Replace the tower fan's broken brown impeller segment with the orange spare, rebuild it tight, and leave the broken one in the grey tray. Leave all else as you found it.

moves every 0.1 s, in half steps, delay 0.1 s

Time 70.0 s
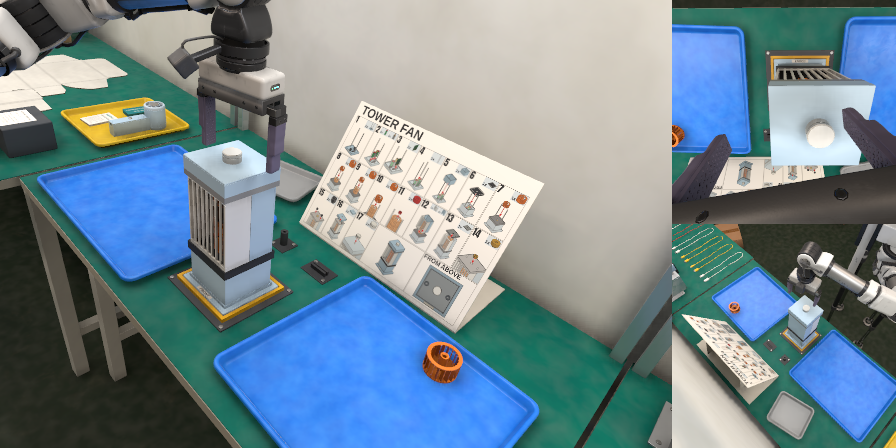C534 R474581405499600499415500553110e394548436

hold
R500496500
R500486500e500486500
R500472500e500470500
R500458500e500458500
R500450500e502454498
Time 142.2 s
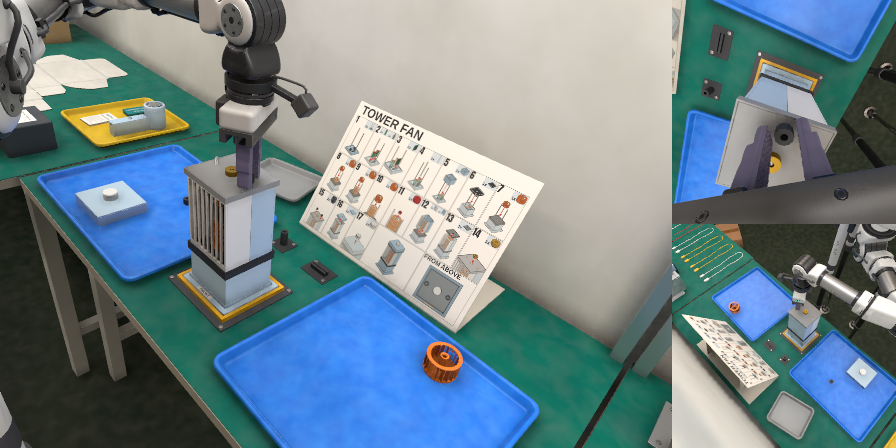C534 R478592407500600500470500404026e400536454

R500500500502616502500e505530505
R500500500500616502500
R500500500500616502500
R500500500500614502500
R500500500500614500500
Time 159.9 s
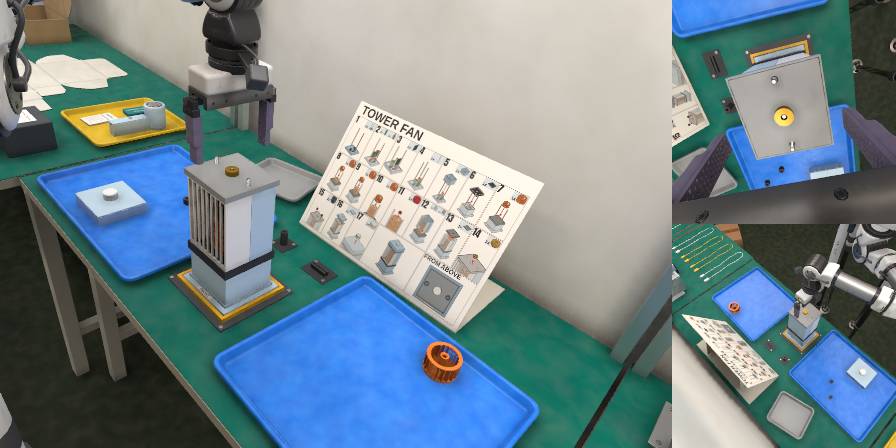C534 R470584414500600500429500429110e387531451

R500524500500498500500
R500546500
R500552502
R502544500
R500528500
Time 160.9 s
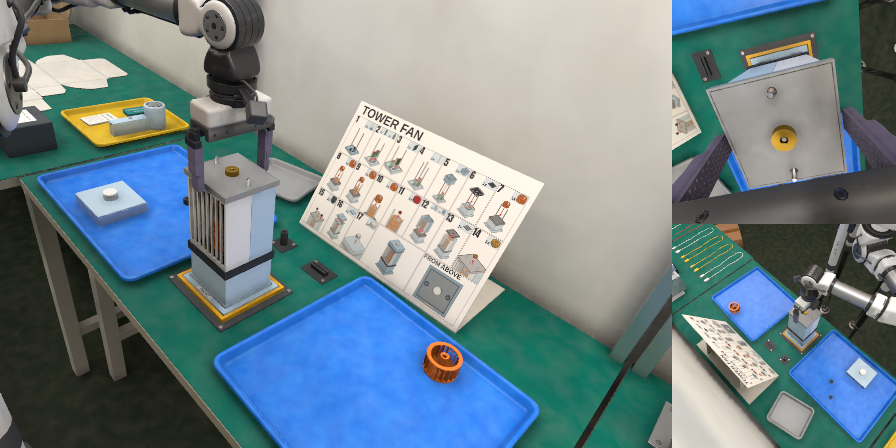C534 R470596414500600500430500429110e388536452

R500500500500500500460
R500500500500500500460
R500500500500500500490
R500500500500500500490
R500500500500500500490
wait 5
R500488500
R500476500
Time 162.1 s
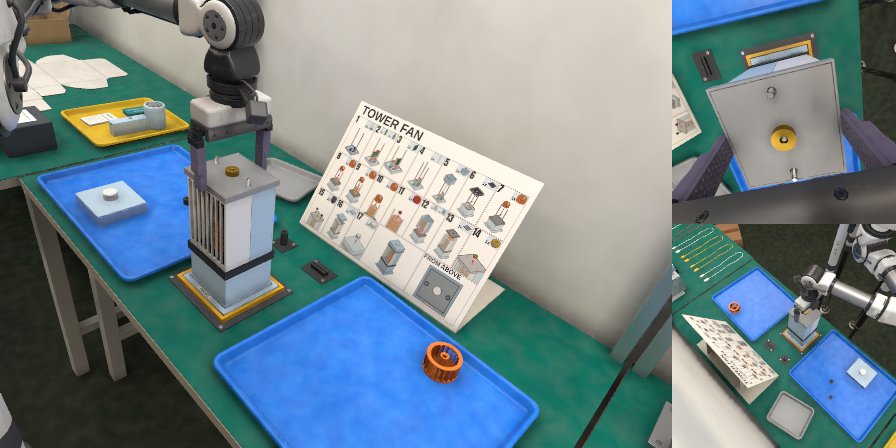C534 R470596414500600500430500429102e388536452

R500466500
R500460500
R500460500
R500464500
R500476500
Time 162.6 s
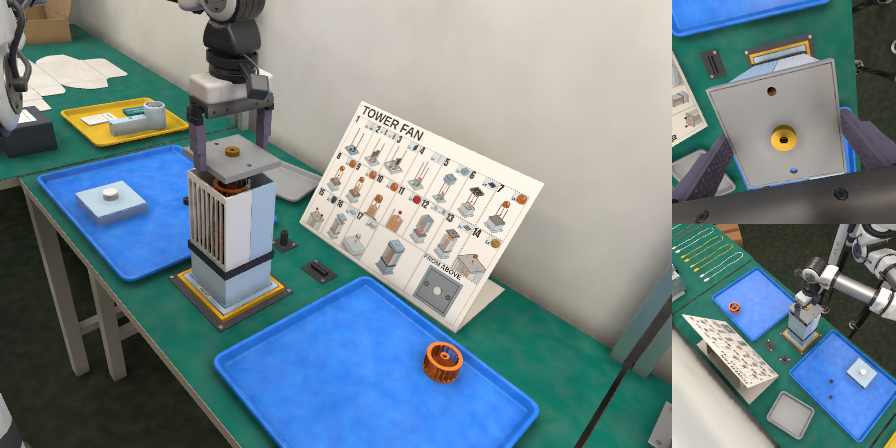C534 R470586414500600500430500429102e387532451

R500486500
hold
hold
hold
R474500518
R447500536
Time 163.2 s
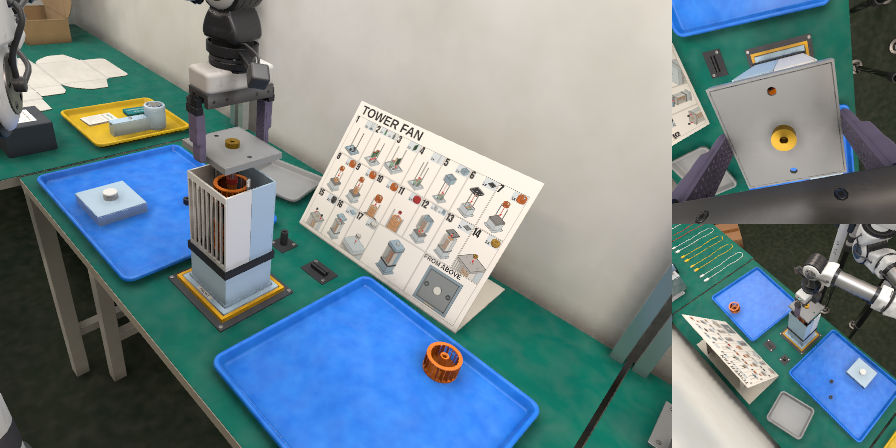C534 R470584414500600500430500429102e387530451

R422498551e400532468
R411500559
R406502562500498502500
R406506562
R411522559
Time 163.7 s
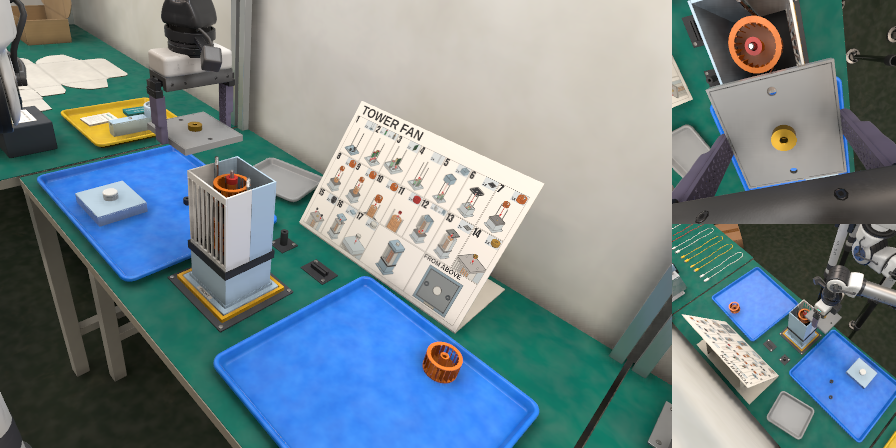C534 R451584427501600500430500429102e362538441

R419546554e417510431
R434572546e433512439
R447590536e451532452
R463602525
R473606520
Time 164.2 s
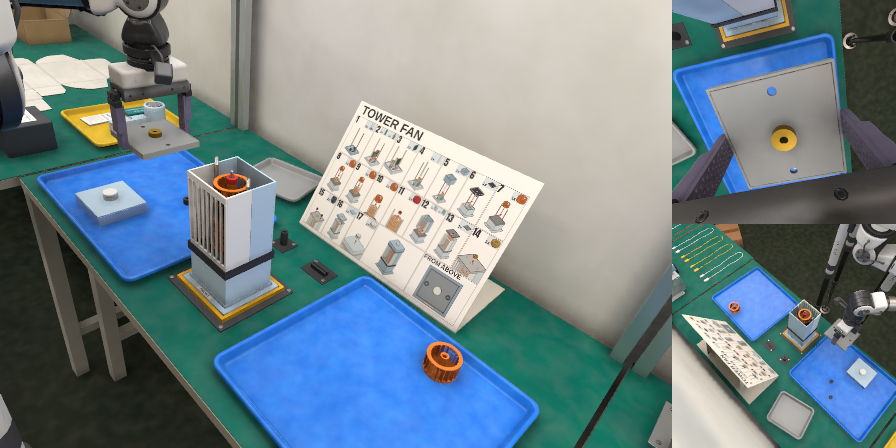C534 R432598440500600500430500428102e342545425

R482610513
R487612508
R491612507e499556490
R495610505e503560492
R498606502
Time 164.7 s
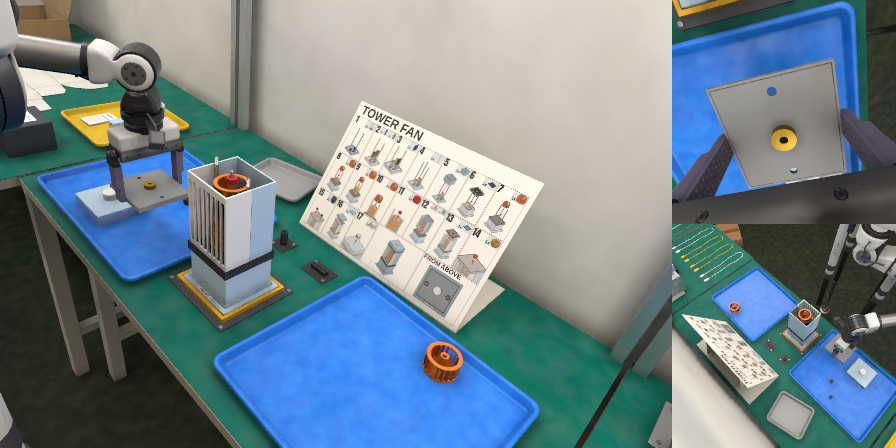C534 R426627444500600500430500428102e339559421

R498598500
R498576500
R500552500
R500528500
R500512500500500500510
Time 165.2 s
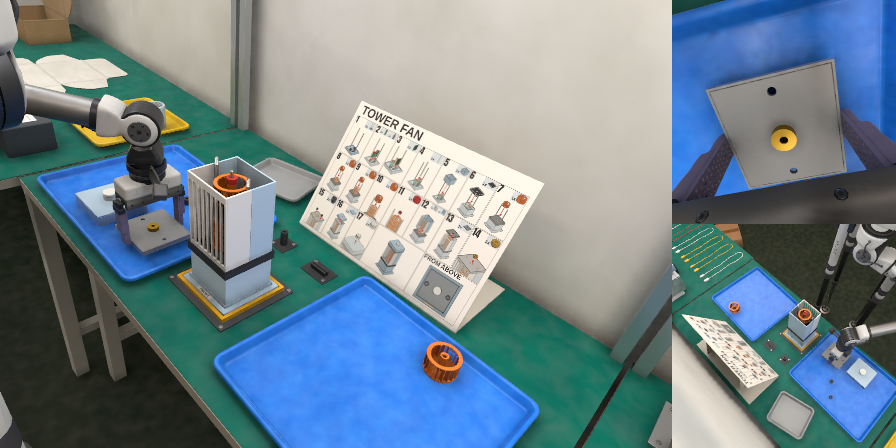C534 R426650444500600500430500428102e341570420

R500504500
R500502500
hold
hold
hold
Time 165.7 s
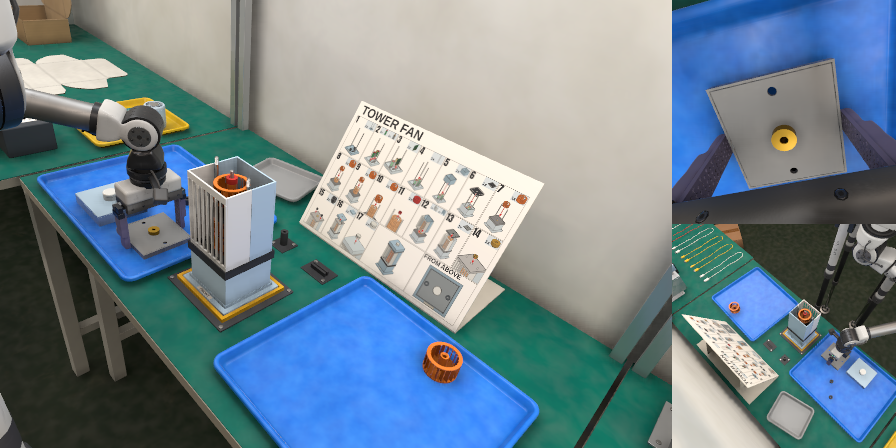C534 R426651444500600500430500428110e341570420

hold
hold
R500472498e495492497
R500438498500500500460e492476497
R500408500500500500460e488458500
R502394498500500500460e490450503
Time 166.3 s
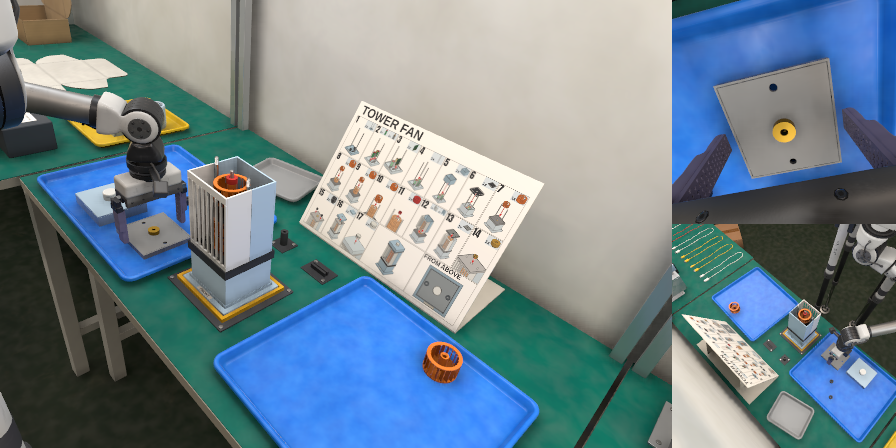C534 R426646444500600500430500428110e341568420

R504388497
R505388495500500500460
R511388492500500500460
R515388490500500500460
R520388485500502500465
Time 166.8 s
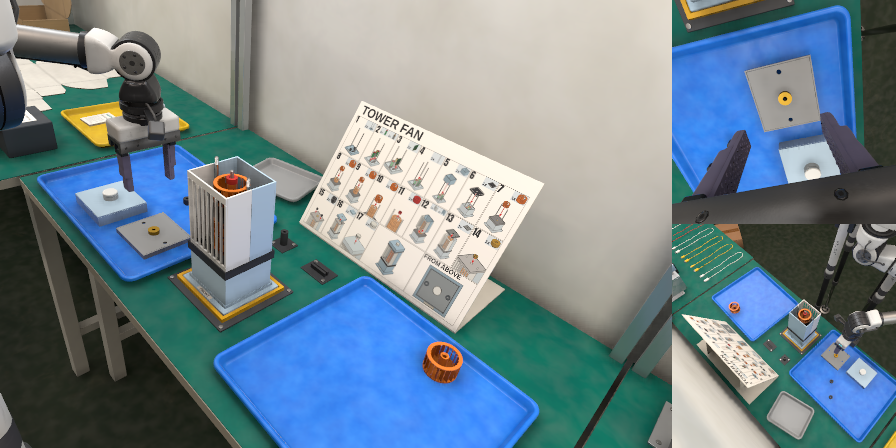C534 R427617443500600501430501428063e339554422

R527392480e521452523
R540400472498500500500
R555410464
R572434453
R585460445
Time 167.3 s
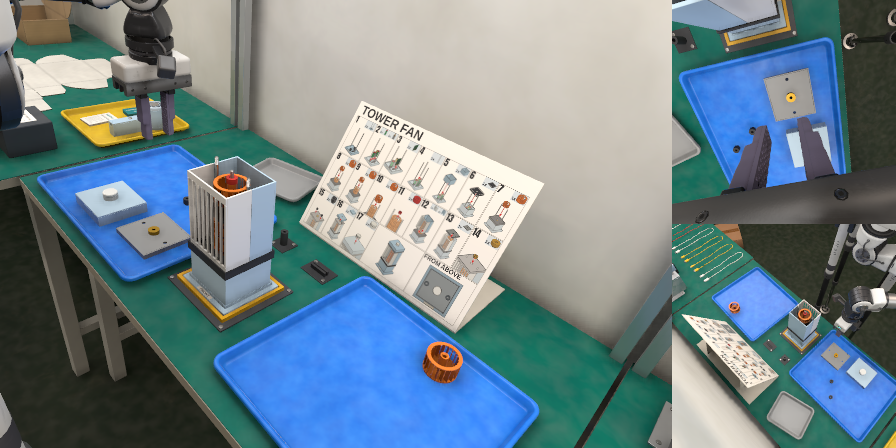C534 R436590437500600500430500428028e346540429

R592482438
R594494438
R590500439
R585500443
R567500456
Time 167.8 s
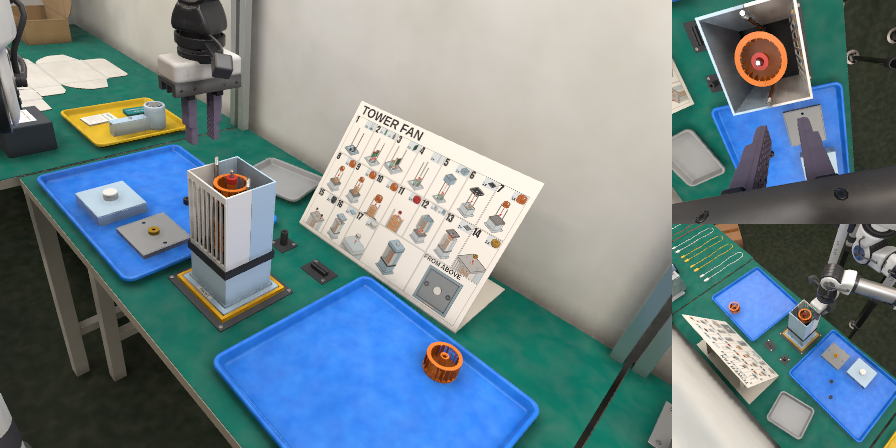C534 R459585422499600500430500428028e372530445

R544500471
R524500484500500498500
R511500492
R506500497
hold
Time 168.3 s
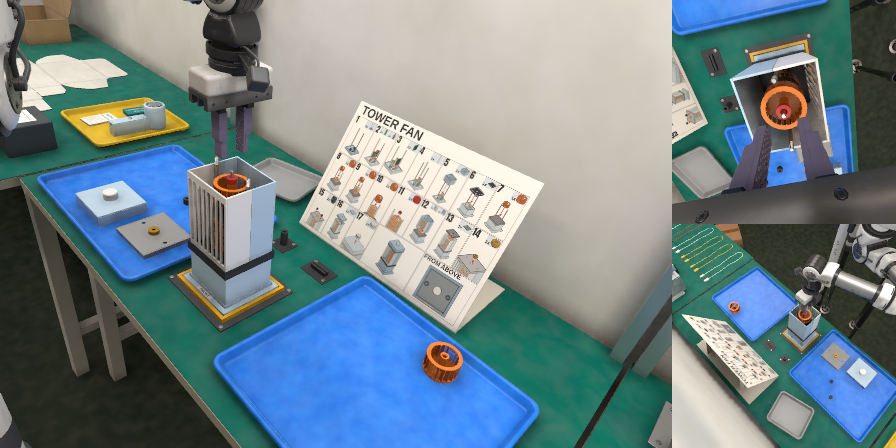C534 R470585415500600500430500428028e387526449

R500500500
hold
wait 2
R495516505
R489534510
R491548507
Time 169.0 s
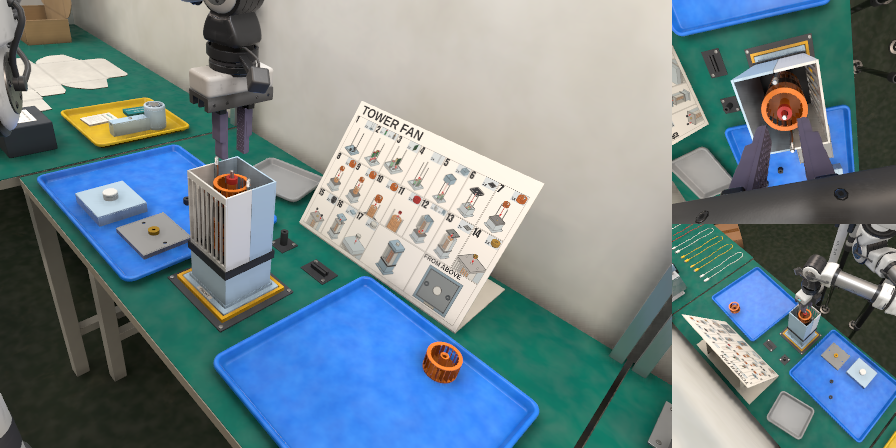C534 R470586415500600500430500428028e386527450

R497552505
R500544500
R500532500
R500516500
hold
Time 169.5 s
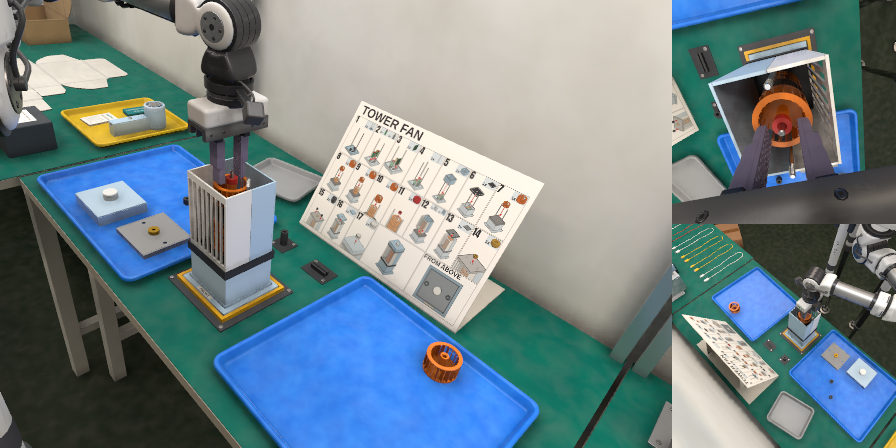C534 R469597416500600500430500428028e385532450

R500504500500500500472
hold
hold
hold
hold
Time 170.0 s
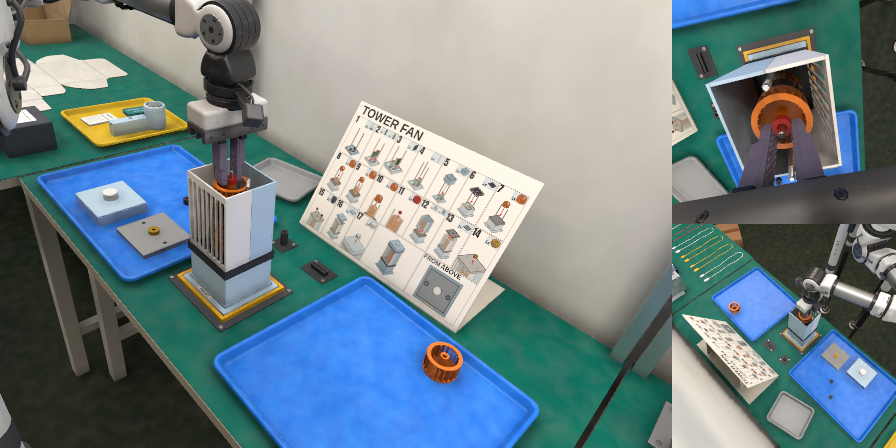C534 R468597416500600500430500428017e385532451

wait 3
R500508502
R500512502498500498500
R500516500495500495500
R500518500493500493500
R500518502493500491500
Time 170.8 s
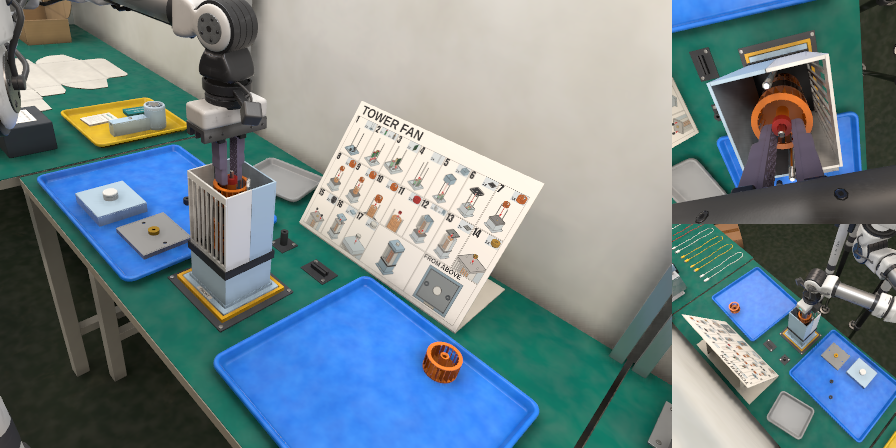C534 R468597416502600498430500428017e384534450

R502516502490500489500
R502516500488500490500
R502516500488500490500
R502514498490500489500
R500516500491500491500
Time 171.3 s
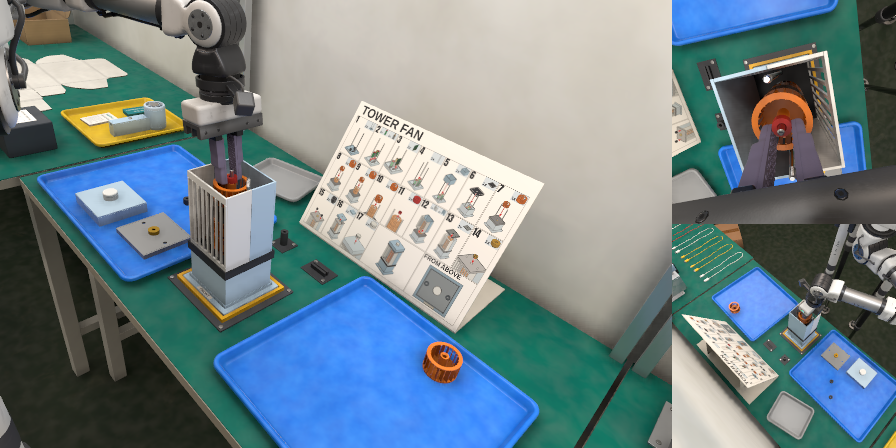C534 R468597416510599490430500429017e377539449

R502516500493500493500
R502514500493500495500
R502510498498500498500
R502506498503500504500
R504504497505500507500
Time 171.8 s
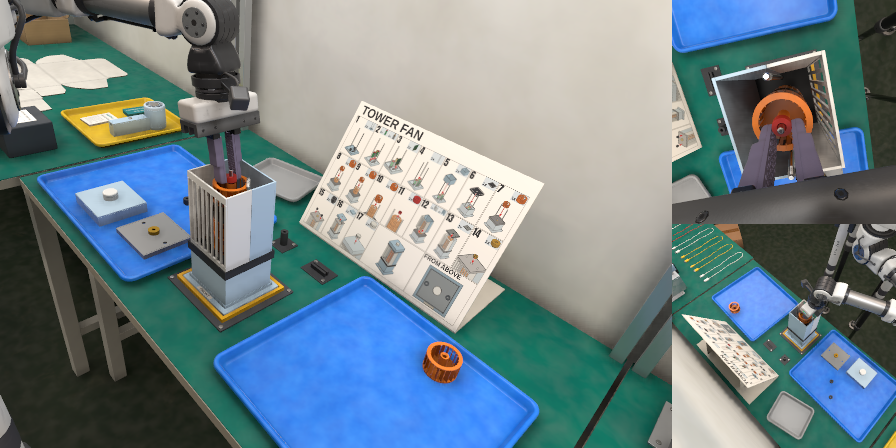C534 R468597416514598487430500429017e373542447

R502502500507500507500
R502498500509500507500
R500494500509500509500
R500492500
R500494500
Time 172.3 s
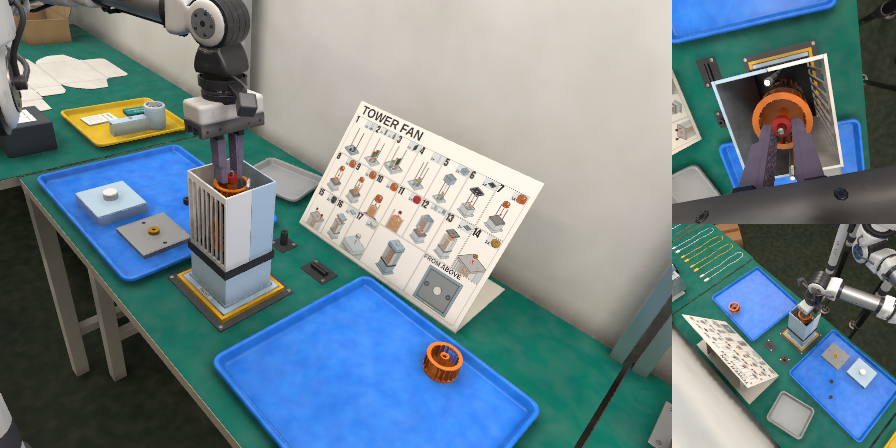C534 R469596416506600494430500429017e379537449

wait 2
R500500500
hold
R500498500
R500490500502500502500
R500482500503500504500
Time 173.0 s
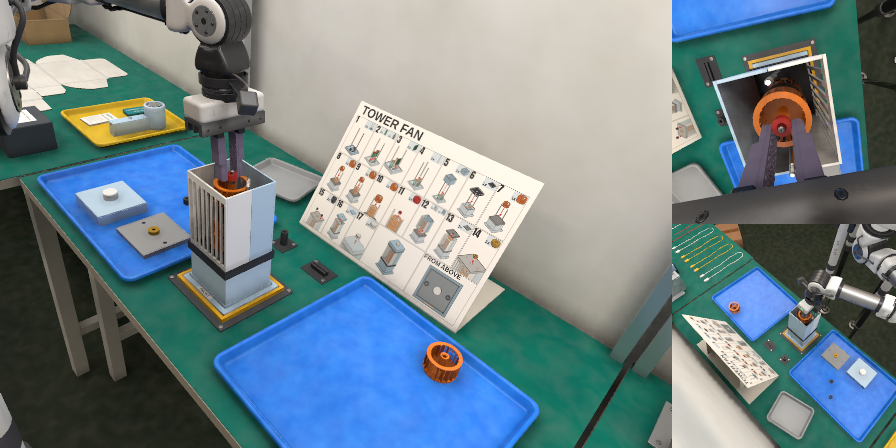C534 R469596416506600494430500429017e380536449

R498474500505500505500
R498470502505500505500
R498464502507500507500
R495462507507500507500
R478464529
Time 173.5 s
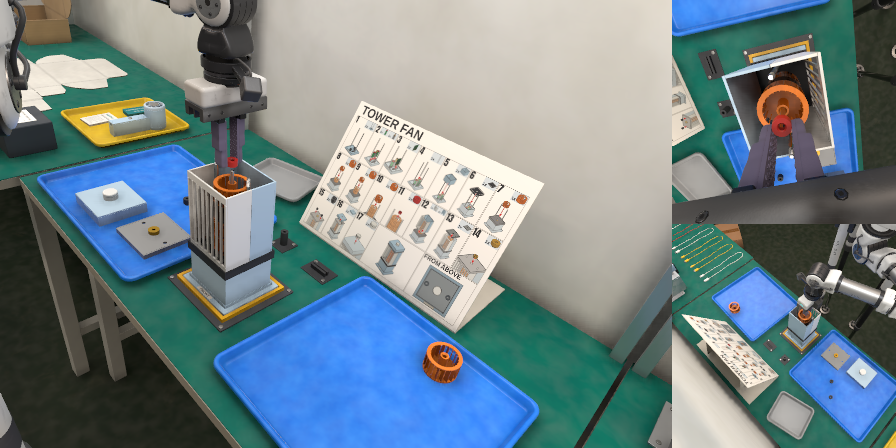C534 R468589416502600498430500429017e383529449

R460472556500502502500
R445484579500504500500
R436494590500508500500
R433500594500510502500
R432502592500512502500
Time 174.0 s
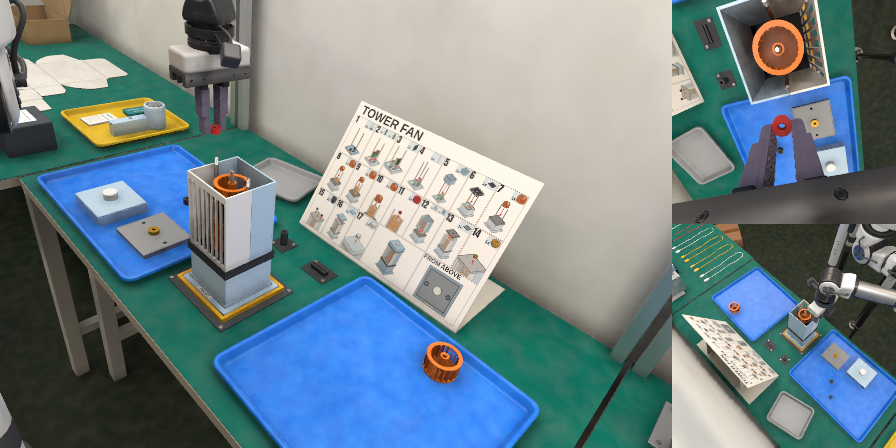C534 R458582431500600500428500431017e368530443

R434508592502512502500
R435514594502512500500
R434522592502514502500
R436528590500514502500
R440540587500512500500e475540483
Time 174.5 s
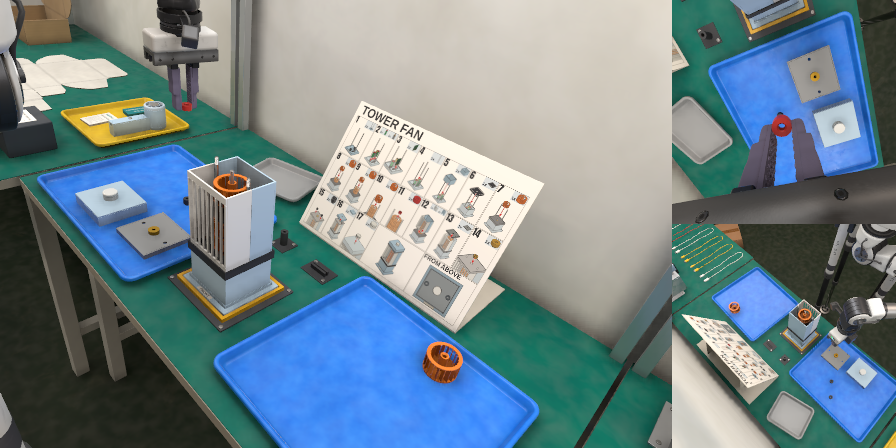C534 R440585456500600500420500440017e353538435

R443552583502512500500
R446564576502514502500
R451574570502514502500
R460586560500512500500
R467596549500512500500
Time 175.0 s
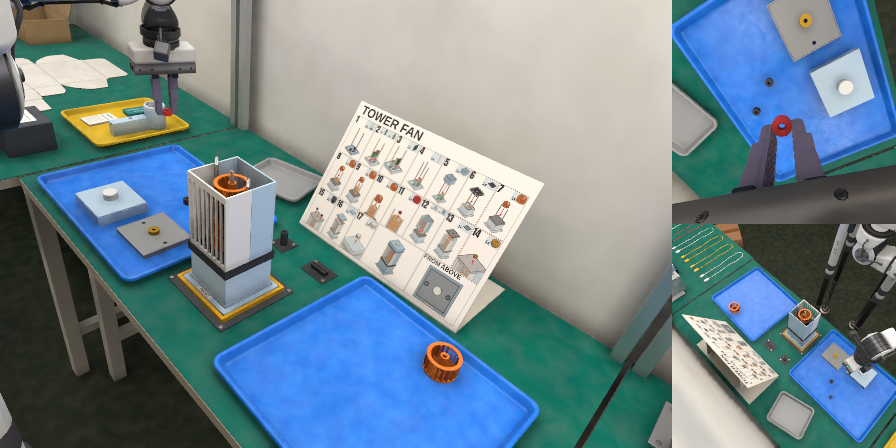C534 R425600477500600500414500450017e348548431

R473602538502512500500
R480608531502512500500
R487610522502512500500
R492612515500510500500e510556499
R495608507500508500500e512556498
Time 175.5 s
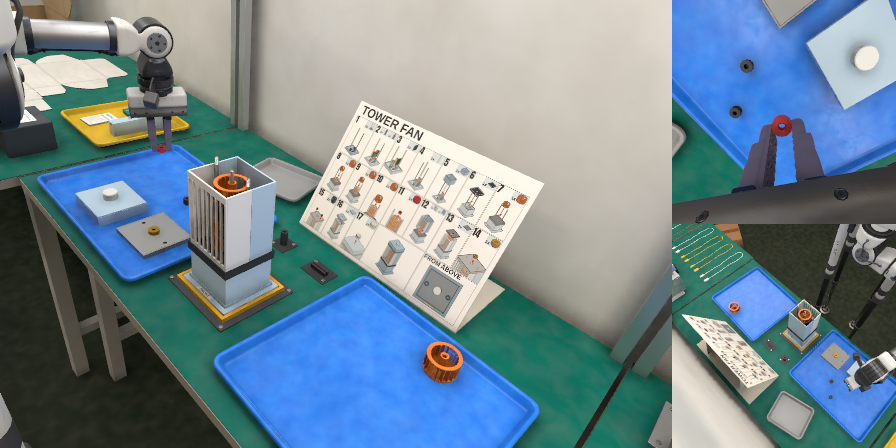C534 R419627486500600500409500459017e348560430

R498600502e512552496
R500578500502502500500
R502554500
R500530500
R500514500500500500511
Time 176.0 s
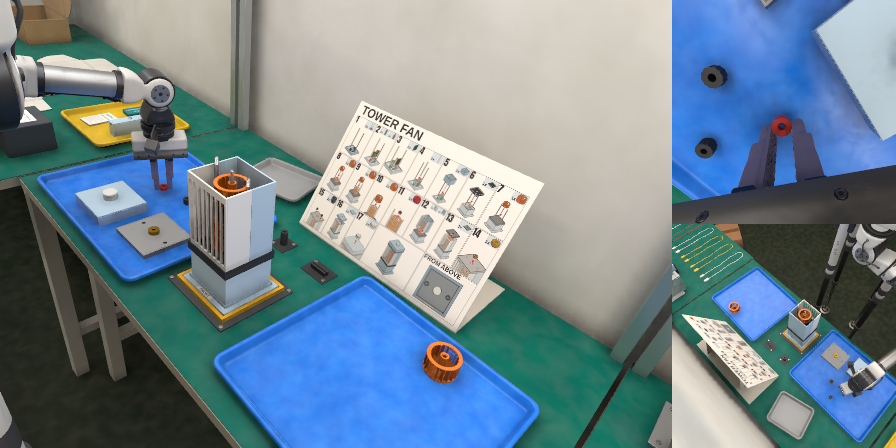C534 R418650487500600500407500463017e351572430

R500502500
hold
hold
hold
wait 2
R500468500500500500538
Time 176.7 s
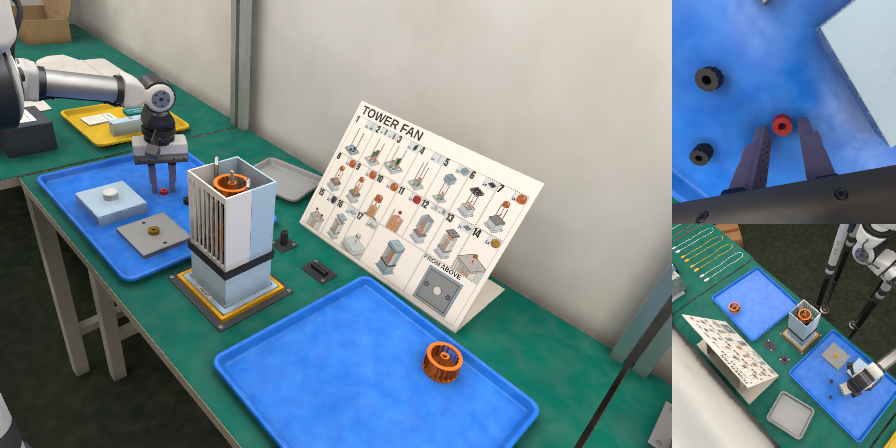C534 R418652487500600500407500463028e351573430

R500436500
R502406498500504500500
R505394493500506500500e488452502
R508386487500508500500e490450501
R513388480500510500500e492450501
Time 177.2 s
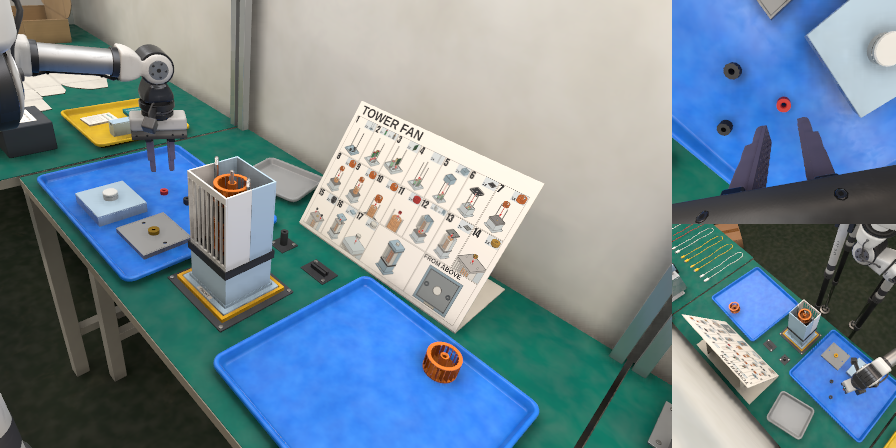C534 R419634487500600500406500465028e349564430

R518390473500514500500
R525394466498514500500
R532402455498512500500
R539408446500512500500
R545418435500514500500
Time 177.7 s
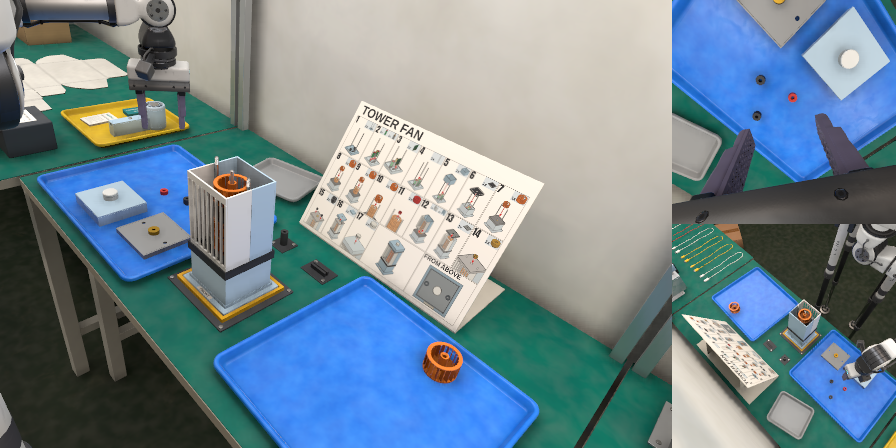C534 R424606479500600500403500475066e347550431

R552430428498514500500
R557444421498514500500
R561454417500512500500
R564466412500512500500
R566476408498512500500
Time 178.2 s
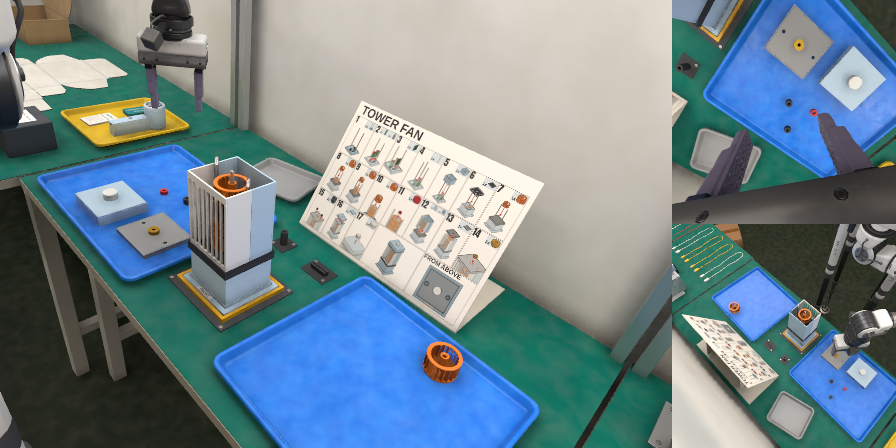C534 R438588460500600501401500487066e352540434

R567486406498514500500
R567492406498514498500
R570496407500512498500
R568500408500512498500
R566502410500510500500
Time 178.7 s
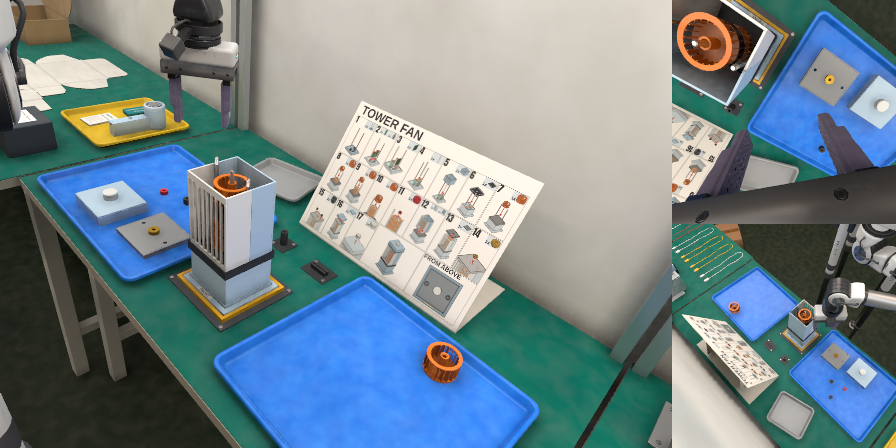C534 R455584435500600501400500499066e366534443

R561500417498506500500
R547500435
R532500453
R518500473
R508500489
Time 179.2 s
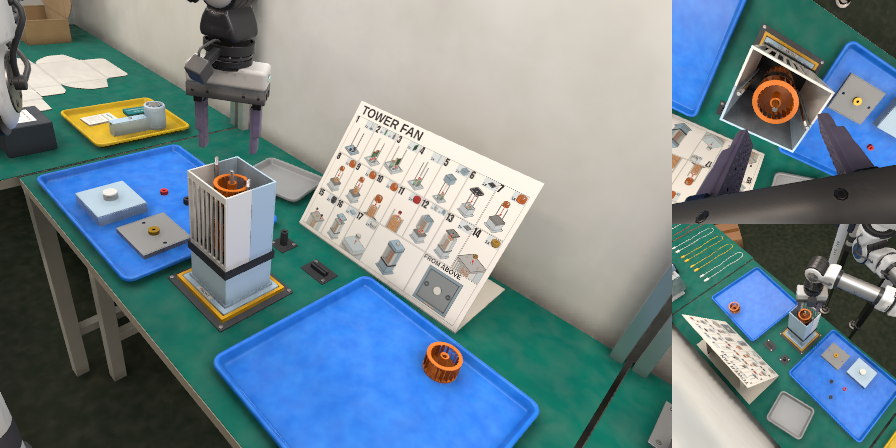C534 R469584416499600501400499504066e385529450

R504500497
hold
hold
R500524500
R500548500
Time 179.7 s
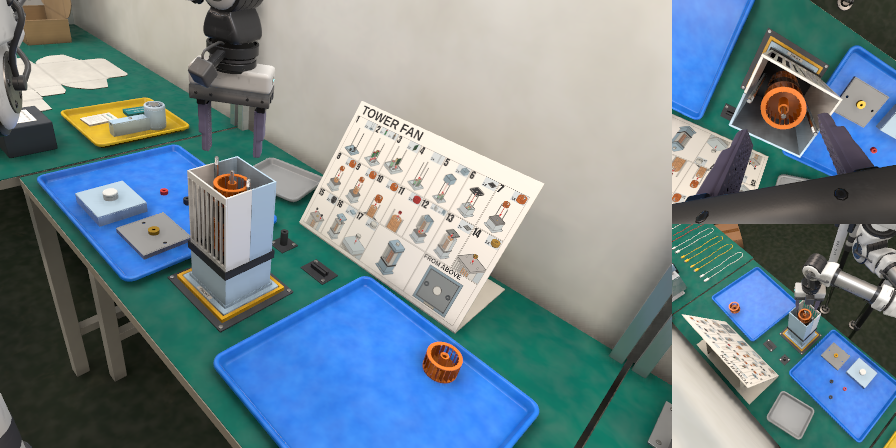C534 R470584415500600500400500504066e387529450

R502564500
R500566500
R500552500
R500534500
R500518500
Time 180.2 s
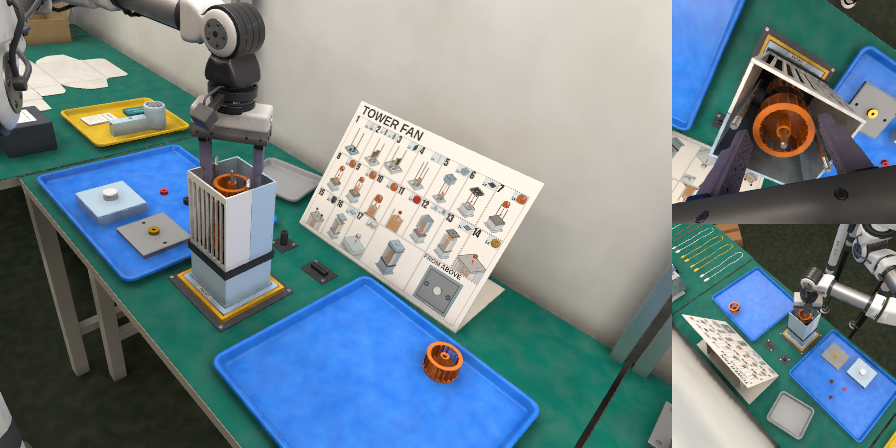C534 R470599414499600500400499504066e388535452

R500510500
hold
hold
R500498500500500498496
hold
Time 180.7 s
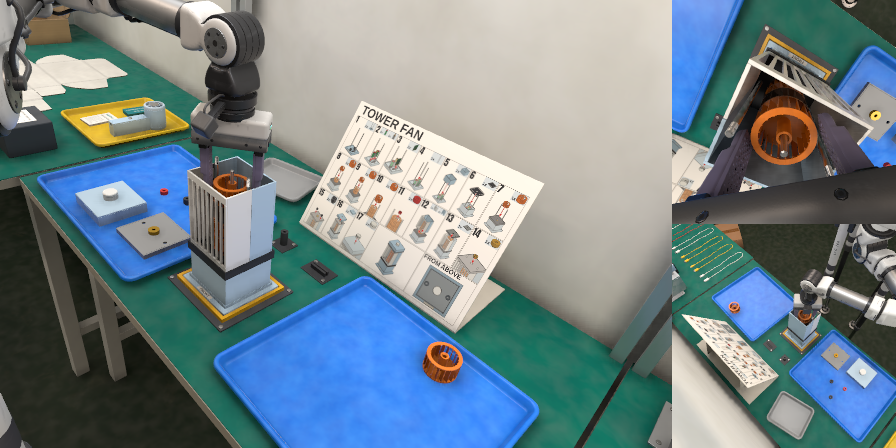C534 R470601414500600500400500504066e388537452

R500500500500500500500
hold
R500500500500500500496
R500500500
R500500500500500500496
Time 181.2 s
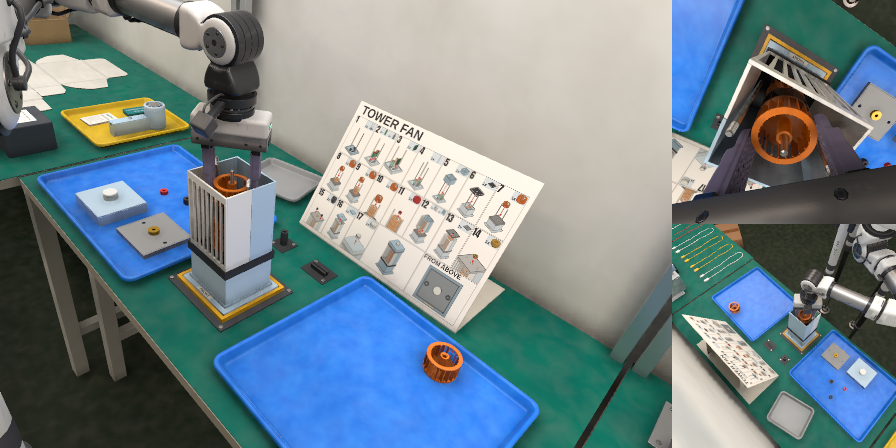C534 R470601414500600500400500504058e388537452

hold
hold
R500500500500500500496
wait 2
R500486500
R500470500
R500456500e497484496
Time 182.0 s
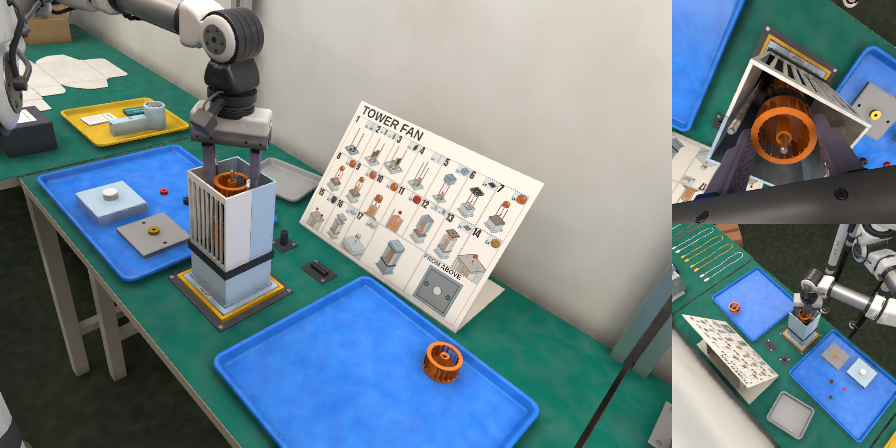C534 R470599414500600500400500504056e388536452

R500450500e499484496
R500448500
R500448500
R500454500
R500462500
